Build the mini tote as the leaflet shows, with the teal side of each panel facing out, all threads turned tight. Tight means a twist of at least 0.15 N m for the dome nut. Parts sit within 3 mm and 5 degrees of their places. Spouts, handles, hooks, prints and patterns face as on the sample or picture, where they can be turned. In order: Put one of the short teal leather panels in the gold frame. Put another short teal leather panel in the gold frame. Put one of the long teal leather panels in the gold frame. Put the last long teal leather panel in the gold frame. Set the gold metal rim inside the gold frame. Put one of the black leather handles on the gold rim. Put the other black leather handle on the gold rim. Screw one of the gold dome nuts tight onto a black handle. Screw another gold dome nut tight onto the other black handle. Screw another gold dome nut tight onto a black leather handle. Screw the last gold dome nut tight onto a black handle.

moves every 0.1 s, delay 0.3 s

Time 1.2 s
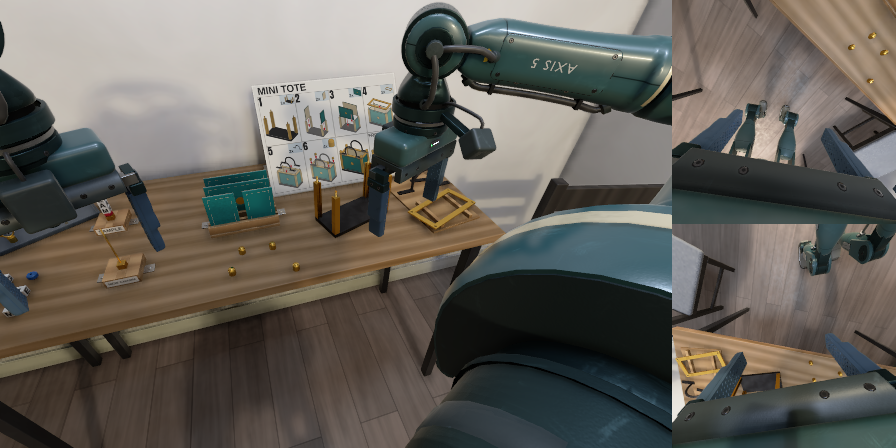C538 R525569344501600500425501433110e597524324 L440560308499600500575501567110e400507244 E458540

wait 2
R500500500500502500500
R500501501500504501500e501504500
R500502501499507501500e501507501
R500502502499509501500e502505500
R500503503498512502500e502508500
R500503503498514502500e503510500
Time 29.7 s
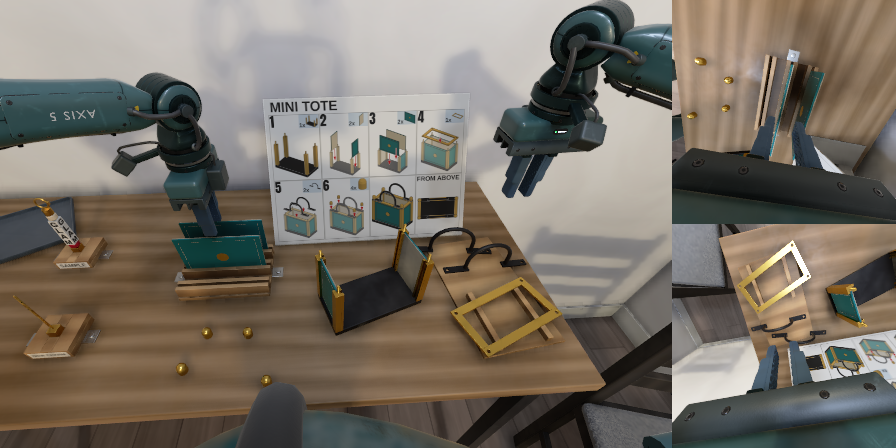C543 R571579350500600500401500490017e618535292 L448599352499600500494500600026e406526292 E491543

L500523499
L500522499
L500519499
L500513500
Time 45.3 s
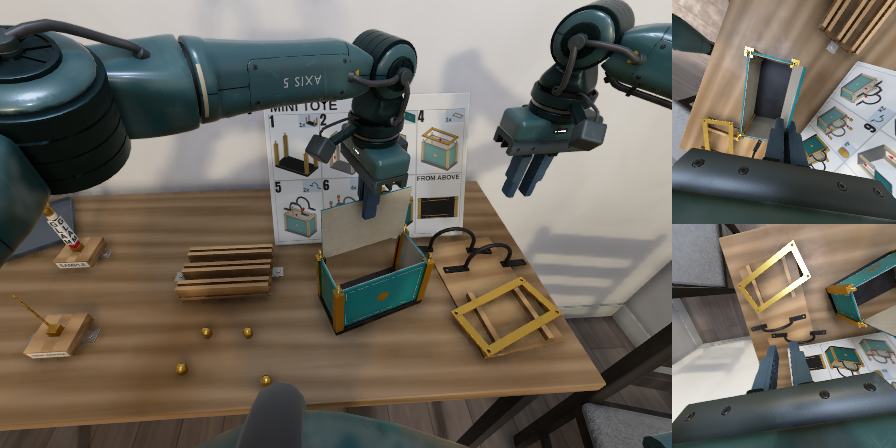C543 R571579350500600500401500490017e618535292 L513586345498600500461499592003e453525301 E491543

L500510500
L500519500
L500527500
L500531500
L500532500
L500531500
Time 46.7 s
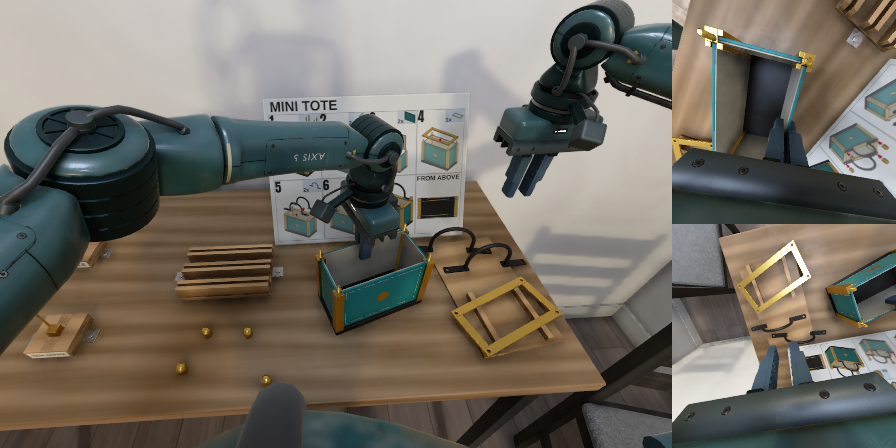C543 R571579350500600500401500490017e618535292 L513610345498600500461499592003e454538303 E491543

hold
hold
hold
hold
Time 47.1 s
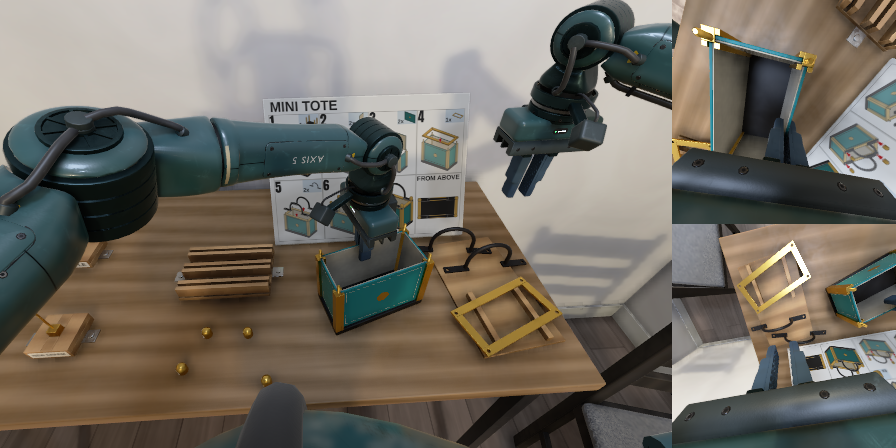C543 R570576350500600500401500489017e617531293 L512607346499600502461498592003e453535303 E491543

hold
hold
hold
L500488500
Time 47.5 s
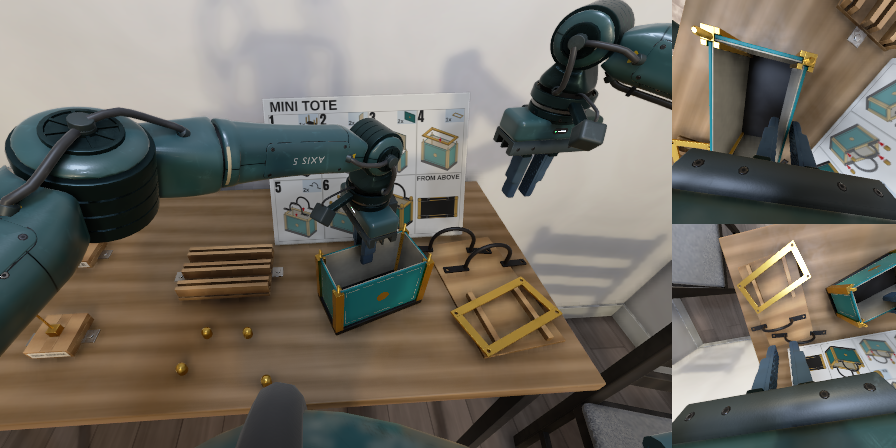C543 R571579350500600500401500490017e618535292 L513611345499600501461498592016e454538303 E491543

R500501499500501500540 L500476500
R501507494500508500540 L495465501
R502515488500518500540 L486461502e486475499
R504524480500529500540 L471467505499500499500e473478499
R504530474500536501540 L458477507e463483498
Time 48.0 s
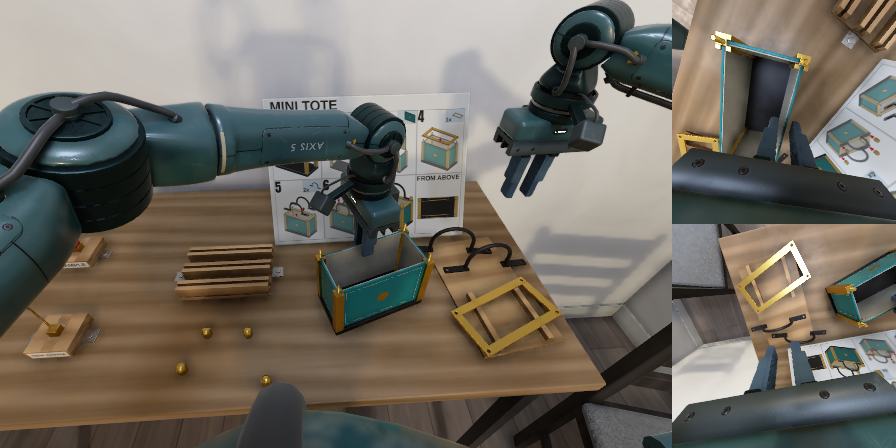C543 R571580349500600500400500492025e618535292 L513604345498600501461498592016e453535303 E491543

R504533472500540501540 L452483508
R505534471500541501540 L451483508
R505535471500541501540 L451483508
R504534473500539501535 L451483508
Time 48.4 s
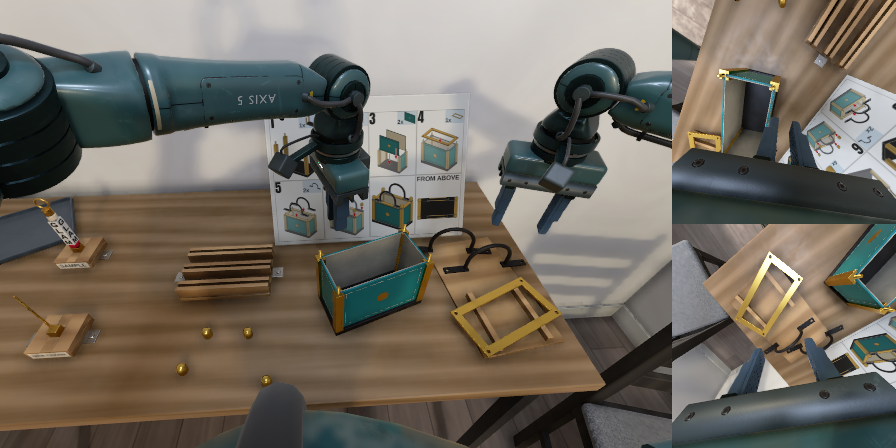C543 R573591340499600500407499536061e622538286 L499591348499600501461499592016e442526302 E491543

R503532479499531500500 L452484508
R503530486499522500500 L456485507
R502525493500512500500 L467489506
R501521496500505500500 L477492504500500500500
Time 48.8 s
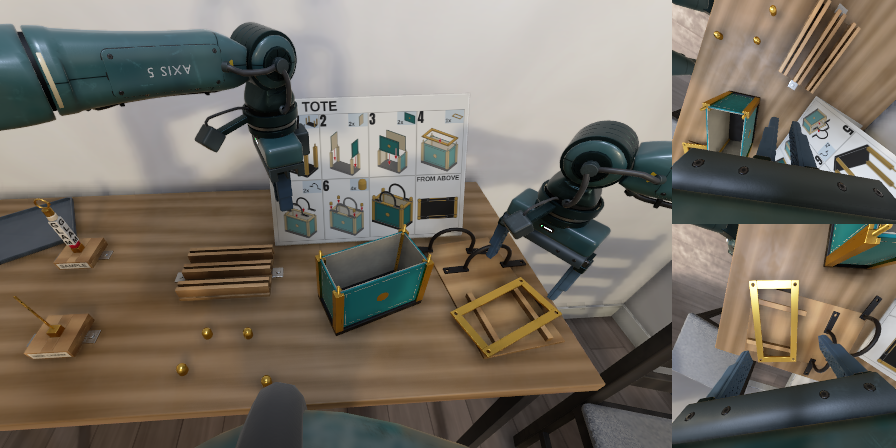C543 R575606328499600500443499582097e627542276 L478584351500600500461499592016e426522299 E491543

R500512498 L488496502
hold
R500500500500500500500
hold
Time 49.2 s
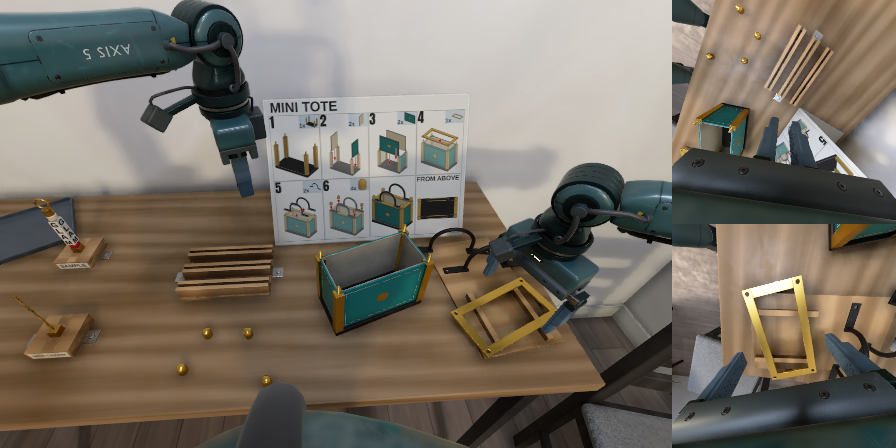C543 R575616325499600500457500590109e628544275 L465580353500600500461500592016e416521296 E491543

R500501500
R500508501
R500515501
R500520500
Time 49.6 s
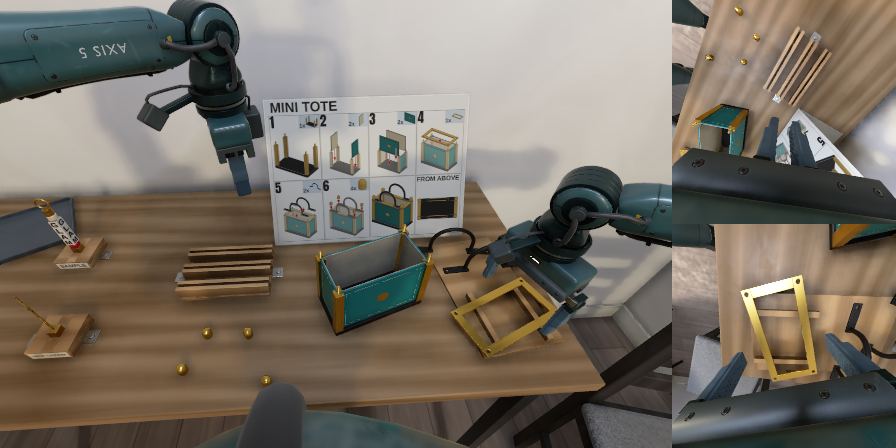C543 R575616325499600500457500590109e628544275 L464580353500600500461500592016e416521295 E491543

R501521500
R500519500
R500516500
R500509500
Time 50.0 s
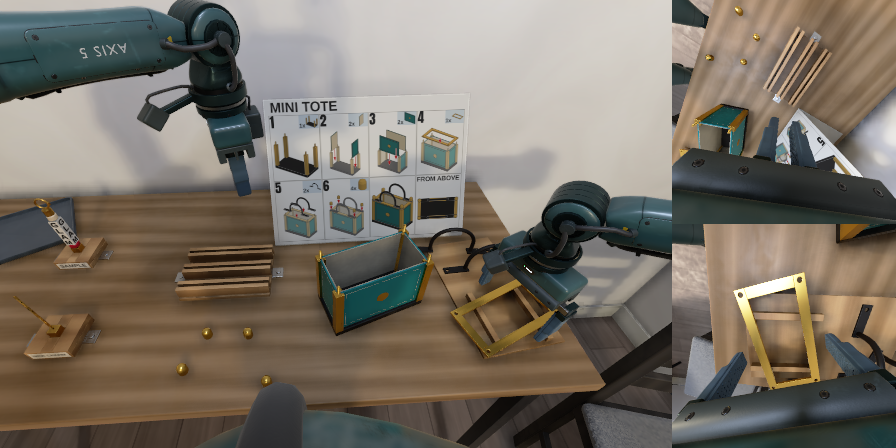C543 R575623325499600500457500590109e627545276 L464580353500600500461500592016e416521295 E491543

hold
R500500500
R500500500500500500470
hold
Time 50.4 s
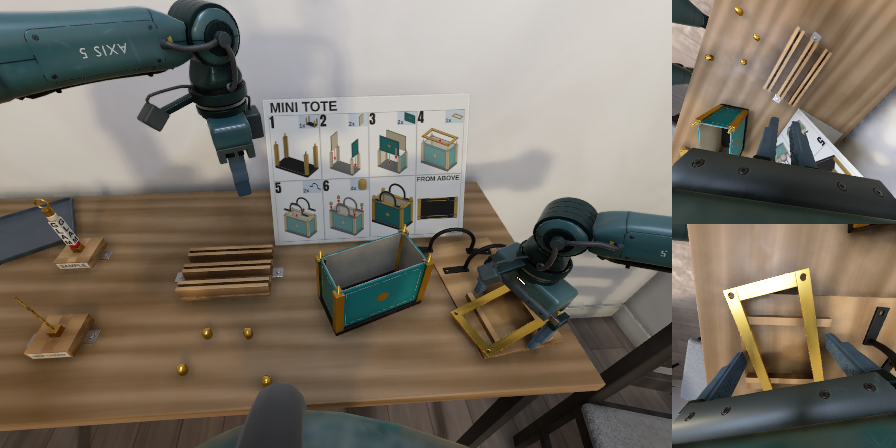C543 R575629325499600500457500590109e627547277 L464580353500600500461500592016e416521295 E491543

hold
hold
hold
hold
hold
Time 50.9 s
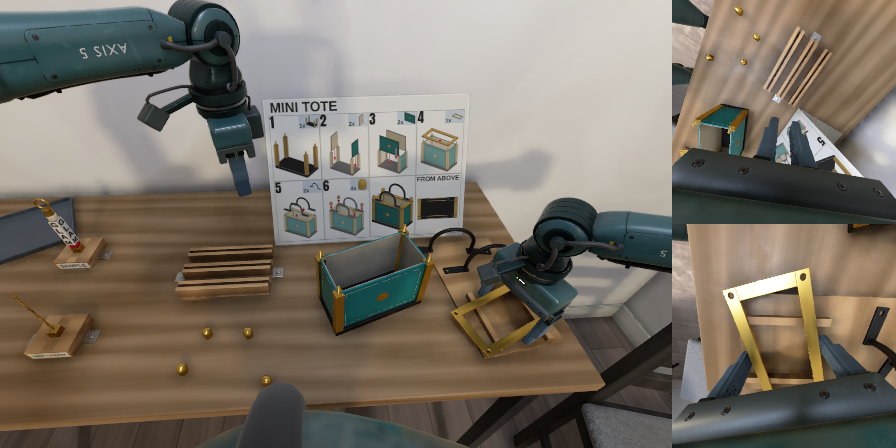C543 R575629325499600500457500590089e627547277 L464580353500600500461500592016e416521295 E491543

hold
R500489500
R500476500
R500462500
R499452501
R491449502
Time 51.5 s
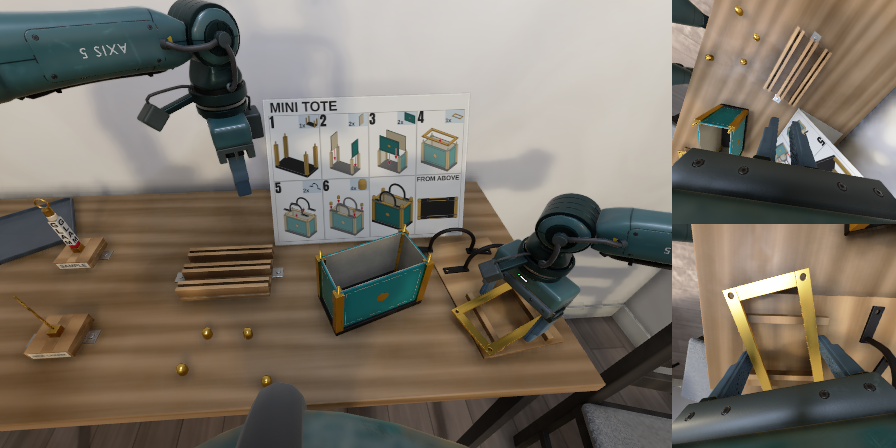C543 R575624325499600500457500590089e627546276 L464580353500600500461500592016e416521295 E491543

R481452503500501500500e496489512
R467464506e489491525
R456476508500501500500e480494537
R450486509499502500500e474495542 Le500501500
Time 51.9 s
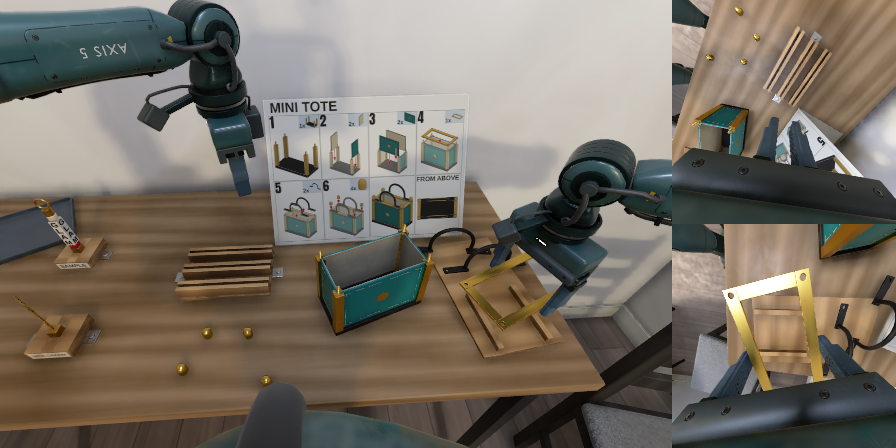C543 R573605326499600500457499590089e628543275 L464580353500600500461500592016e416521296 E491543

R447491510e469495543
R447493510500501501500e464496541
R446493510501501501500e462497538
R447493509501502500500e461497534
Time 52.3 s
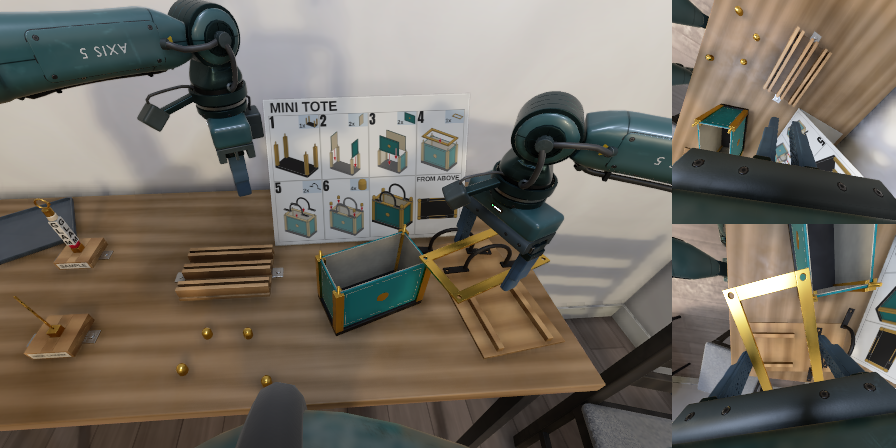C543 R554596329499600499459500591089e620540289 L464580353500600500461500592016e416521295 E491543

R448494508500502500500e458495531
R454498508
R462502507
R477511504
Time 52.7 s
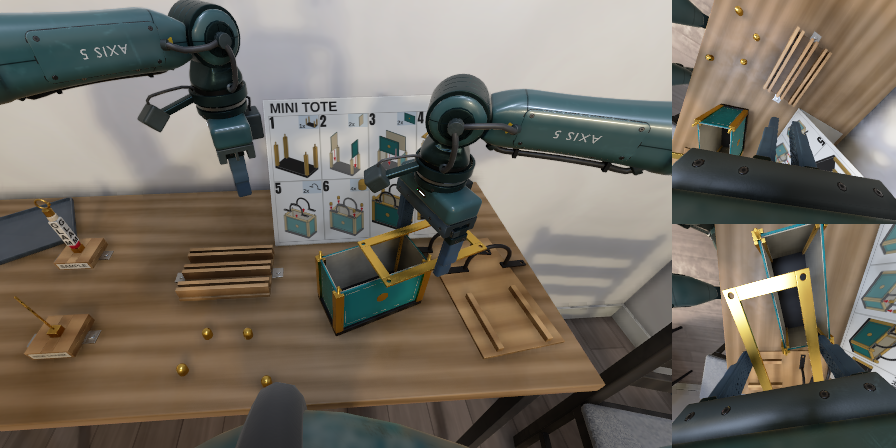C543 R531593333499600499461500592089e603538306 L464580353500600500461500592016e416521296 E491543

R490515502
R497511501
hold
R500500500
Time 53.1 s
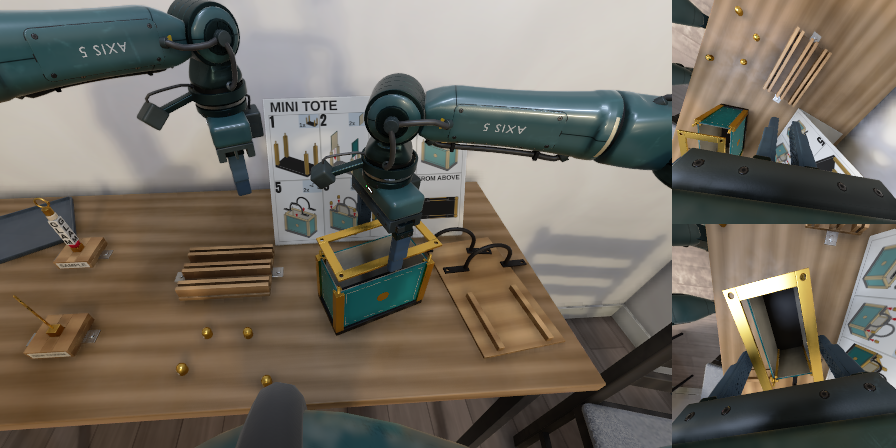C543 R517595335499600499461501592089e589538314 L464579353500600500461500592016e416520295 E491543

hold
R501500500500501500500
R501503500
R500506499
R500507499
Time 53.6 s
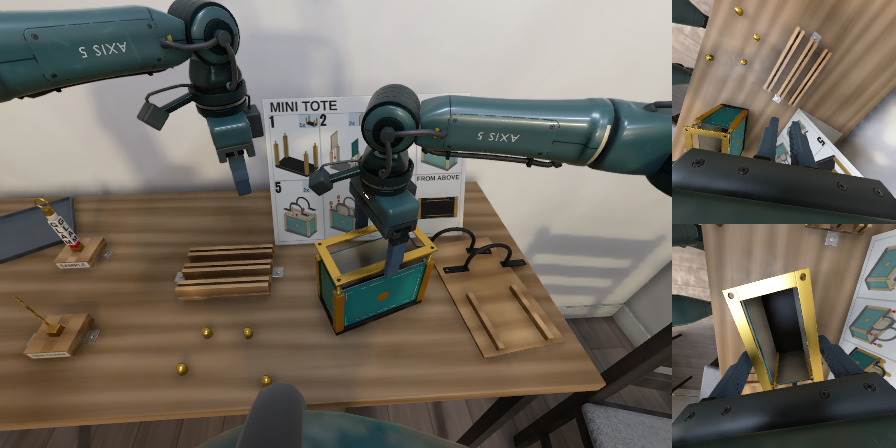C543 R517597336499600499461500592089e589539315 L464579353500600500461500592016e416520295 E491543

R500506499
R500506500
R500506500
hold
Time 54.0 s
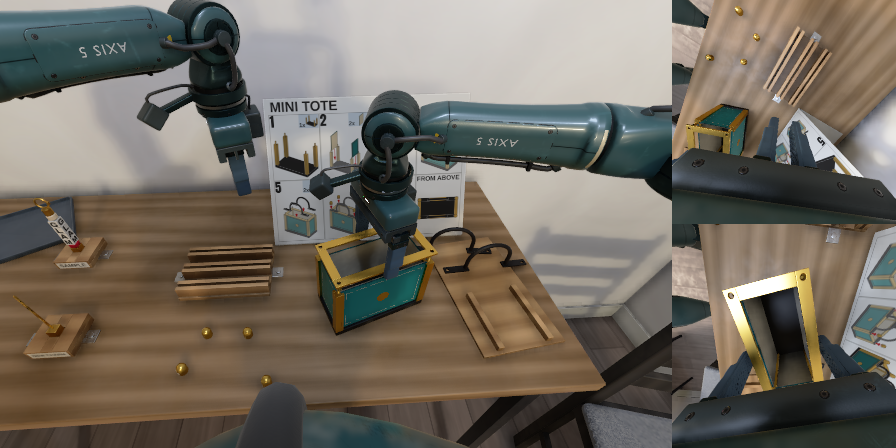C543 R517599335499600499462500593089e589540314 L464579353500600500461500592016e416521295 E491543

hold
hold
R500502500
R500505500
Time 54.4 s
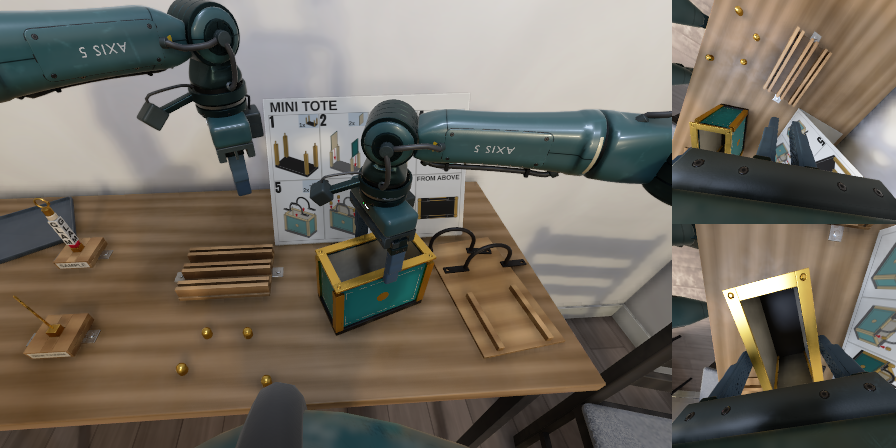C543 R517601335499600499462500593089e589541314 L464579353500600500461500592016e416520295 E491543

R500506500
R500505500
R500503500
R500502500500500500514
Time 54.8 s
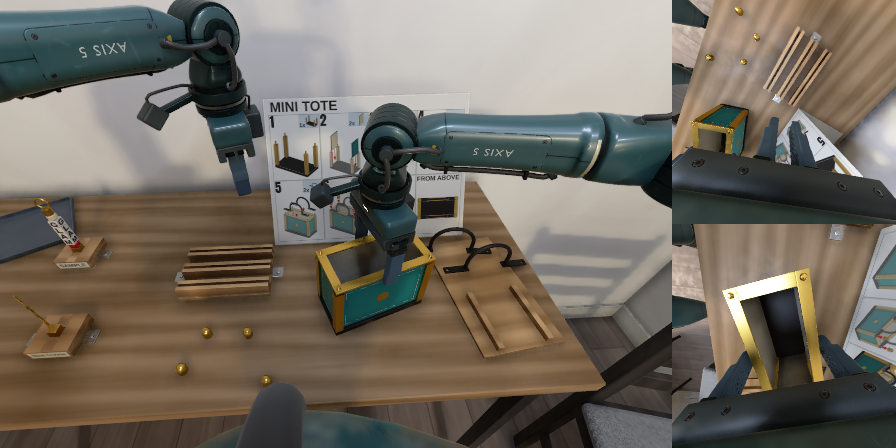C543 R517603335499600499462500593089e589542315 L464579353500600500461500592016e416521295 E491543

hold
R500500500
hold
hold
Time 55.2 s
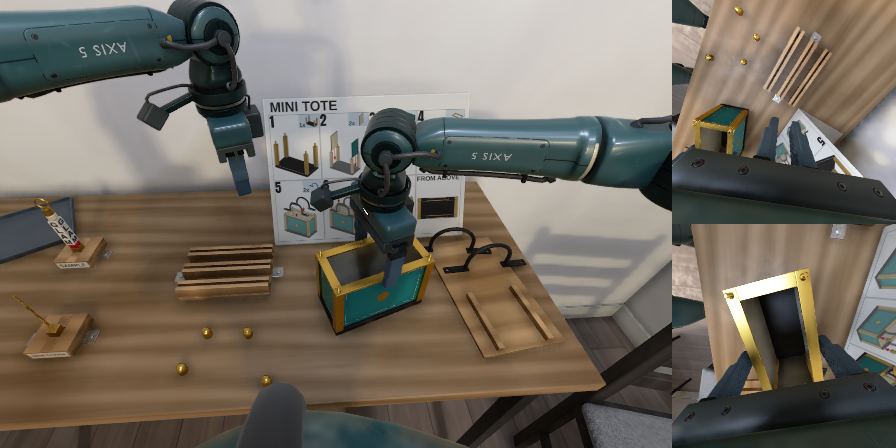C543 R517604335499600499462500593095e589543315 L464579353500600500461500592016e416521295 E491543

hold
R500489500
R502478501500501500460
R511472507500503500460
R521473514500505500460
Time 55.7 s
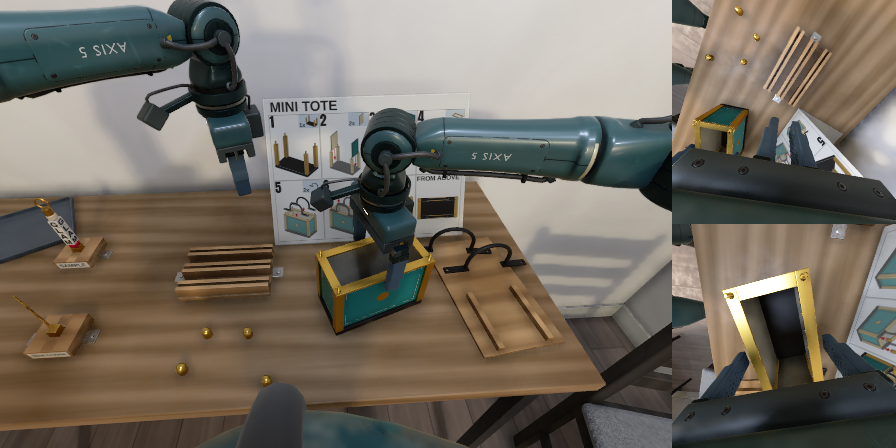C543 R517603335499600499462501593103e589543315 L464579353500600500461500592016e416521295 E491543

R533485521500508500460
R541498526500510500460
R545504529500511500460
R544504529500510500467e518498488
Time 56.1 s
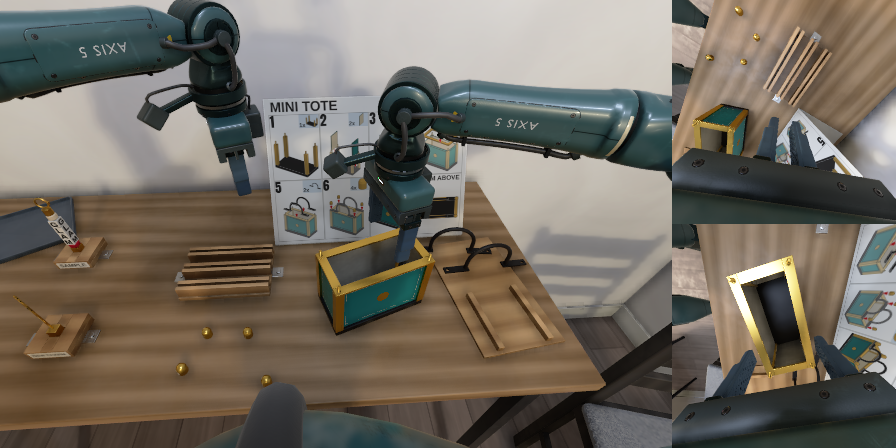C543 R523592340499600499467500594077e592538313 L464579353500600500461500592016e416521296 E491543

R544504529500510500500
R544504529500511500500
R545506529501511500500
R541508527501511499500
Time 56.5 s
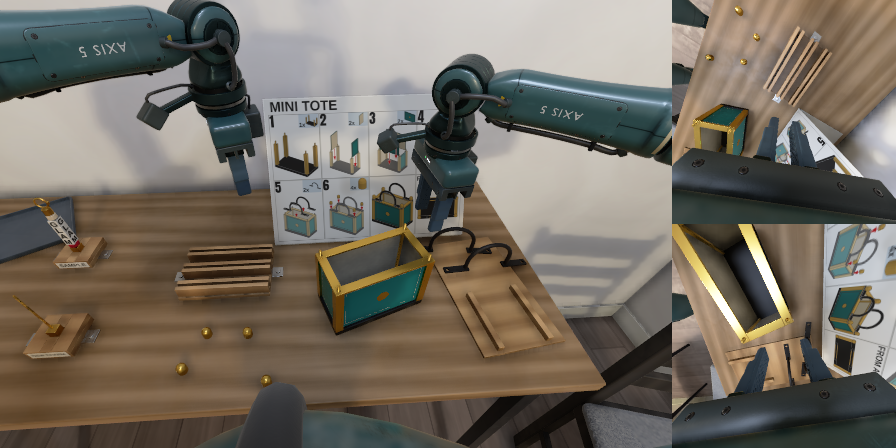C543 R542594352498600499482501598041e601538307 L464579353500600500461500592016e416520295 E491543

R528519518500510499500
R513529508500509500500
R504529503
R501522500501502499500
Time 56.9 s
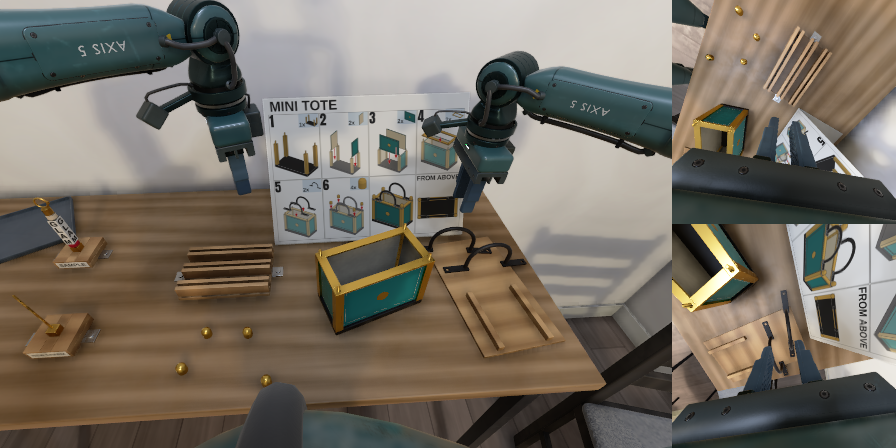C543 R560597364498600500499500600030e605539304 L464579353500600500461500592016e416520295 E491543

R499512499
R499504500500500500500
R500500500
hold
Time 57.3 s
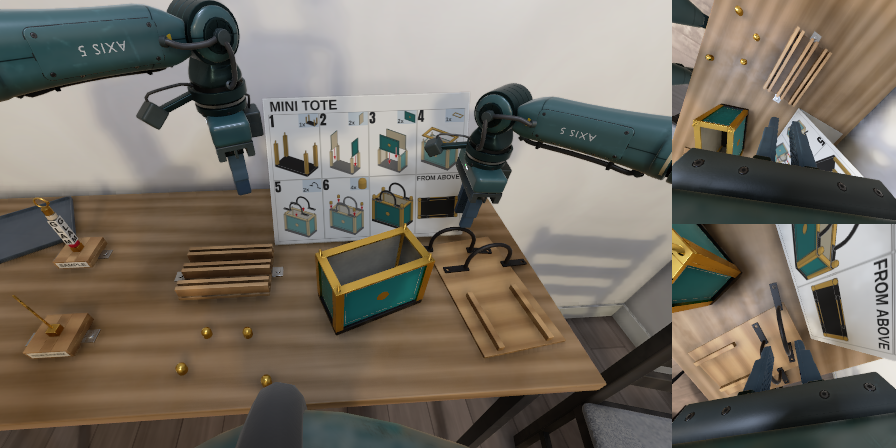C543 R562608365499600500506500600030e605543304 L464579353500600500461500592016e416520295 E491543

hold
hold
R500507500
R500514500
R500519500
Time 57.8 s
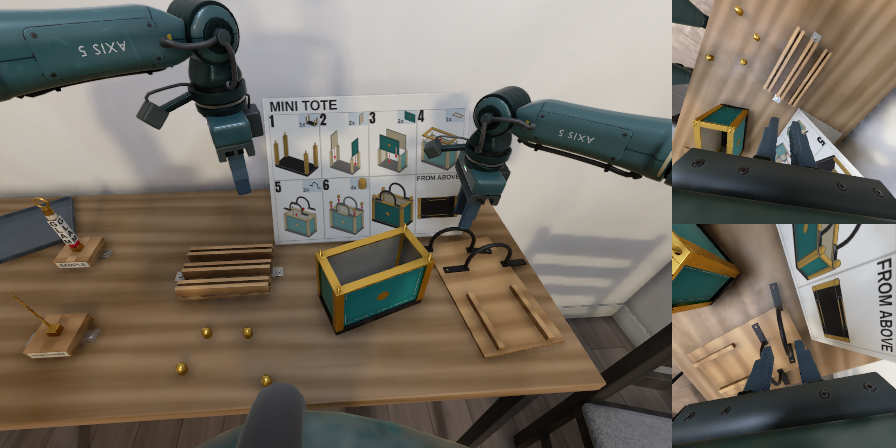C543 R562608365498600500506500600030e605544304 L464579353500600500461500592016e416520295 E491543

R499520501
R499518500
R499514500
R500508500
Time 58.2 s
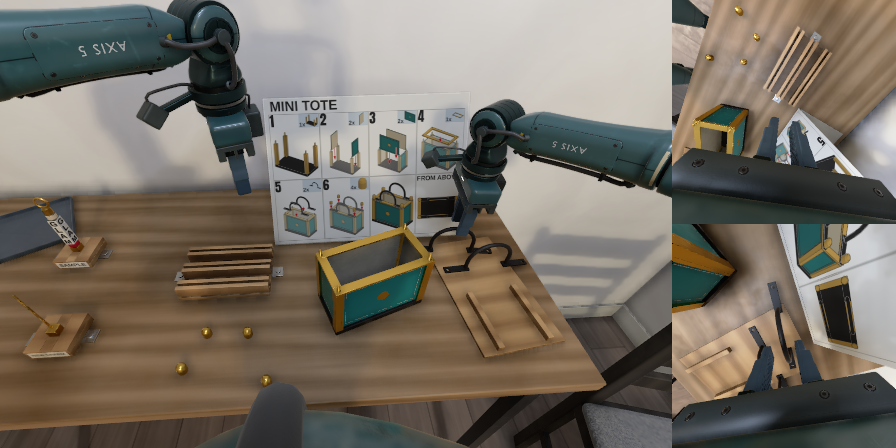C543 R562614365498600500506500600030e605546305 L464579353500600500461500592016e416520295 E491543

hold
hold
R500500500500500500470
hold
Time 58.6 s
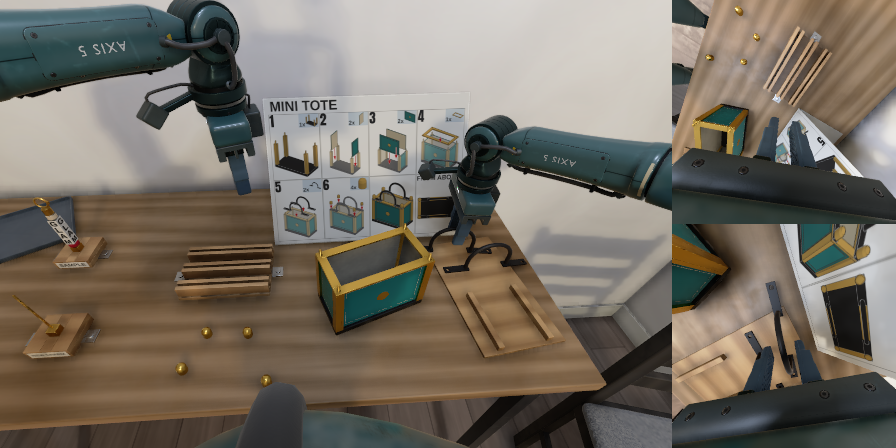C543 R562619365498600500506500600030e604548305 L464579353500600500461500592016e416520295 E491543

hold
hold
hold
hold
hold
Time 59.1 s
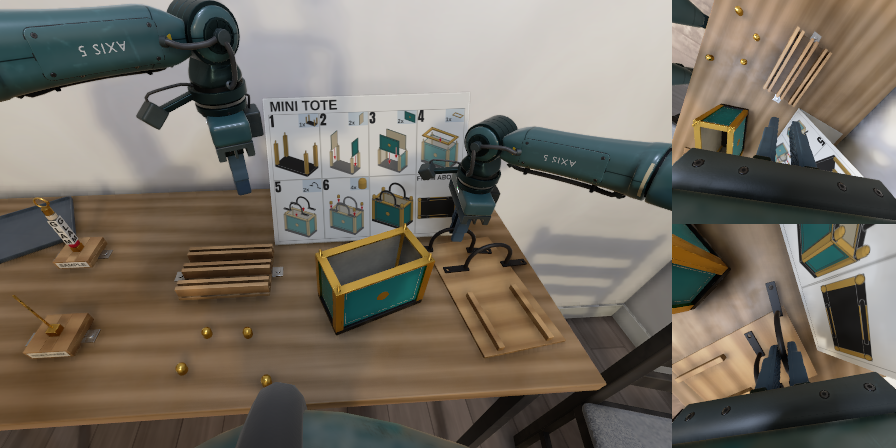C543 R562619365498600500506500600008e604548305 L464579353500600500461500592016e416520295 E491543

hold
R500489500
R500476500
R500462500
R499454500e503479499
R497450499
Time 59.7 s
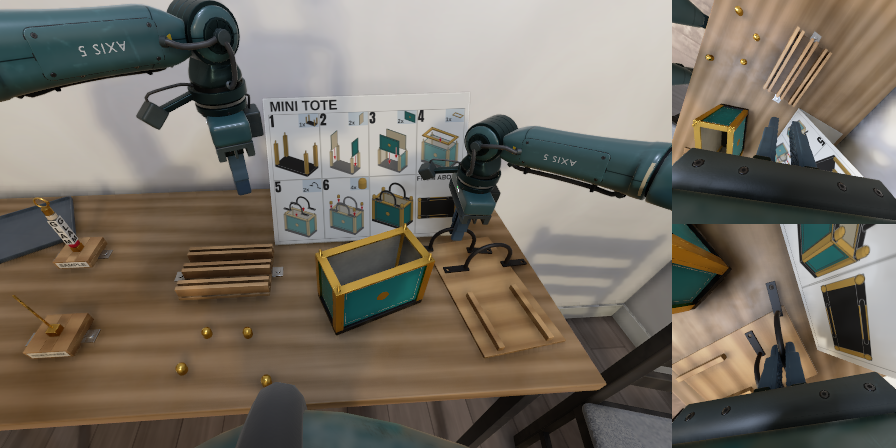C543 R562618365498600500506500600006e604548305 L464579353500600500461500592016e416520295 E491543

R493449497500498500500
R482456492499495500500
R469464487499492500500
R459477483500489500500
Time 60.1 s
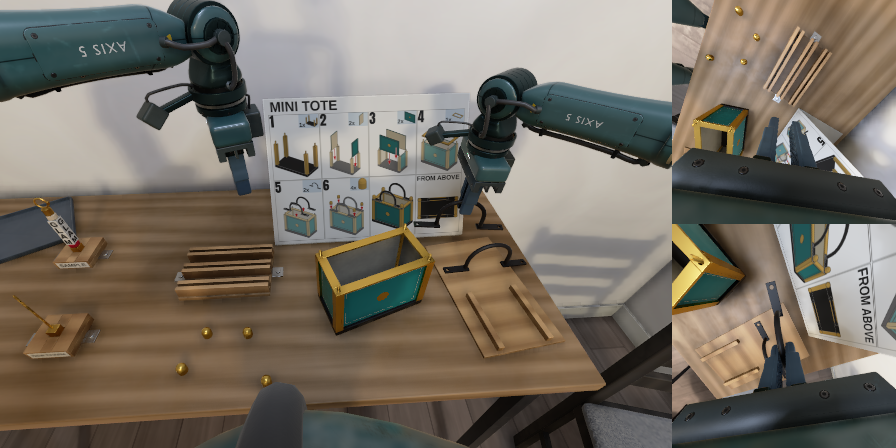C543 R561599365498600500506500600006e605540304 L464579353500600500461500592016e416520295 E491543

R454487481500488500500
R452493480500488500500
R451495480500487500500
R451495479500487500500
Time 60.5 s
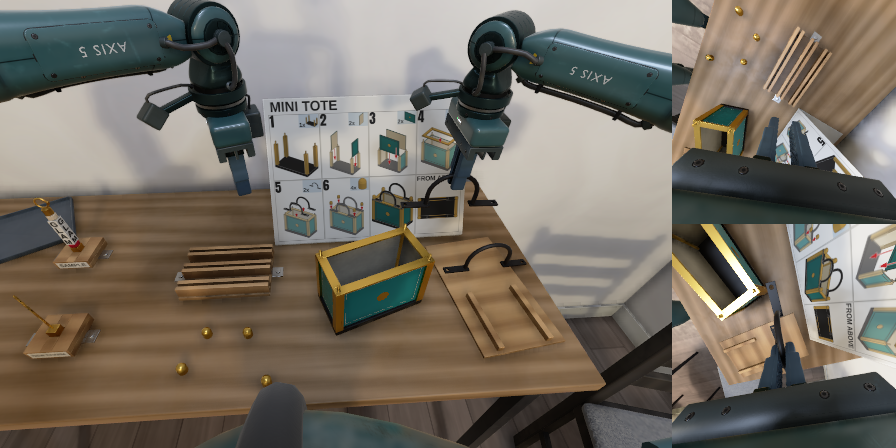C543 R549583360498600500494500600006e602534307 L464579353500600500461500592016e416520295 E491543

R452495479500487500500e473493513
R459499482500489500500e475495511
R466505486500491501500e478499509
R479512492499495501500
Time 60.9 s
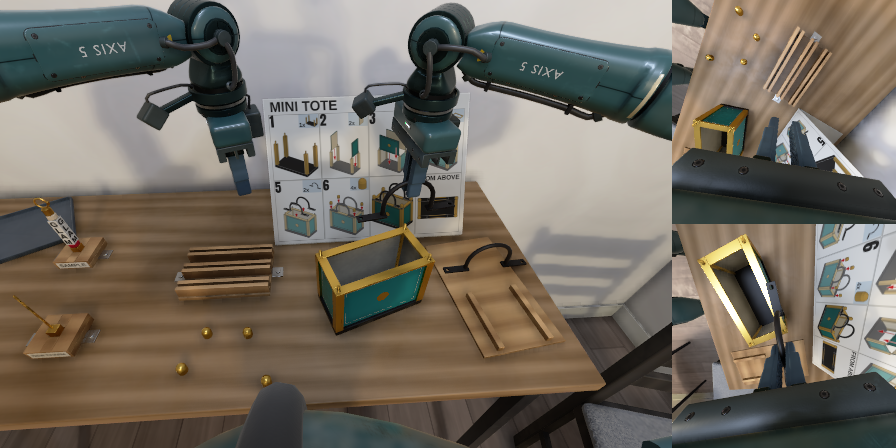C543 R528580351499600500475500597006e592533312 L464579353500600500461500592016e416520295 E491543

R491515496
R498511499500499500500
hold
hold
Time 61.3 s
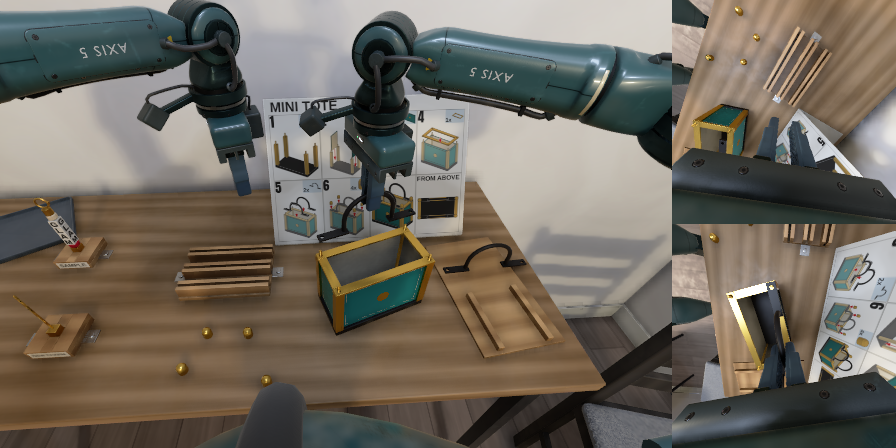C543 R514582345499600499463500593006e583532316 L464580353500600500461500592016e416521296 E491543

hold
R501503500
R501506500499500500500
R500507500
R500506500
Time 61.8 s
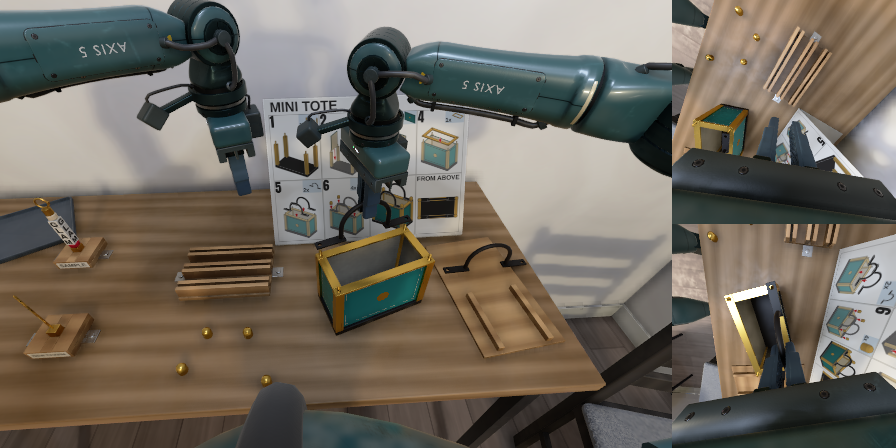C543 R513585344499600499462500592006e583534317 L464579353500600500461500592016e416520295 E491543

R500505500
R500505500
hold
hold
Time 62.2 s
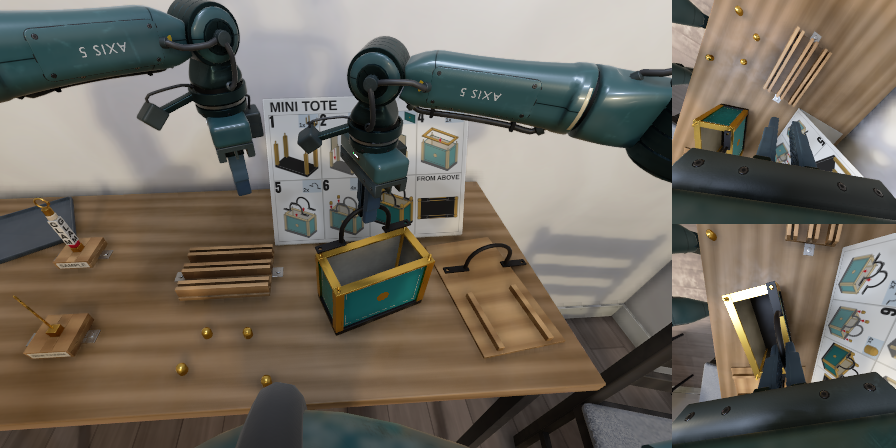C543 R513588344499600498462501592006e583535317 L464579353500600500461500592016e416520295 E491543

hold
hold
R500503500
R500506500
hold
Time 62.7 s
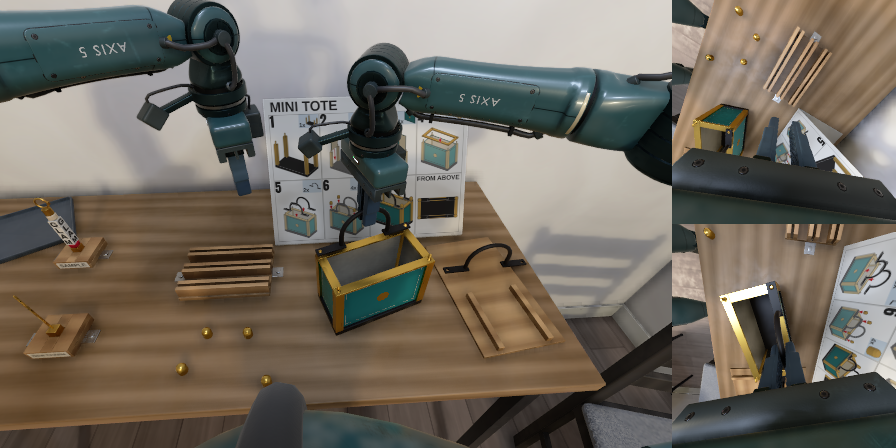C543 R513589344499600498462501592006e583535317 L464579353500600500461500592016e416520295 E491543

R500501500500500500514
hold
hold
hold
